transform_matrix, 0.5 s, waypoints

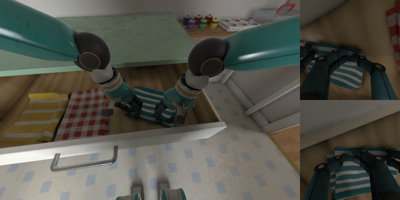R 330 -79 695, -7 25 -97, 29 93 22, 11, tips 0 -14 145, 12 14 146, -12 14 147. L 378 43 696, -3 -21 -98, 35 91 -21, 10, tips 0 13 145, 12 -14 146, -12 -14 146. Base. Head -6 54. Camera 180 -7 1034, 58 -6 -81, -10 -100 0
right matrix: -0.955 0.287 -0.073 0.330 0.261 0.933 0.248 -0.079 0.139 0.218 -0.966 0.695; gripper: 0.011; thumb: 0.000 -0.014 0.145; index: 0.012 0.014 0.146; middle: -0.012 0.014 0.147
left matrix: -0.934 0.355 -0.031 0.378 0.353 0.912 -0.211 0.043 -0.046 -0.208 -0.977 0.696; gripper: 0.010; thumb: 0.000 0.013 0.145; index: 0.012 -0.014 0.146; middle: -0.012 -0.014 0.146
base: 0.000 0.000 0.000
head: -0.099 0.949

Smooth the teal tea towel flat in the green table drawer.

right matrix: -0.955 0.287 -0.073 0.329 0.261 0.933 0.248 -0.089 0.139 0.218 -0.966 0.694; gripper: 0.014; thumb: 0.000 -0.018 0.146; middle: -0.012 0.015 0.147
left matrix: -0.935 0.354 -0.033 0.378 0.353 0.911 -0.213 0.043 -0.046 -0.211 -0.976 0.692; gripper: 0.018; thumb: 0.000 0.021 0.148; middle: -0.012 -0.014 0.147
head: -0.097 0.948
